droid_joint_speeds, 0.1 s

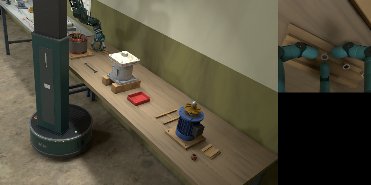R joints 1 23 46 -39 -83 -65, 454 -78 14, 0 0 -100, 28 96 0, 26, tips 0 -22 136, 19 11 136, -18 11 136. Torso joints 799. Base. Camera -1611 -1150 986, 82 25 -51, 37 -92 13

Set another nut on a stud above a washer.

[0.00, -0.01, 0.01, 0.00, 0.00, 0.00, 0.88, 0.000, 0.010, 0.000, -0.010, -0.005, 0.000, 0.010, -0.005, 0.000, 0.000, 0.000, 0.000, 0.00]
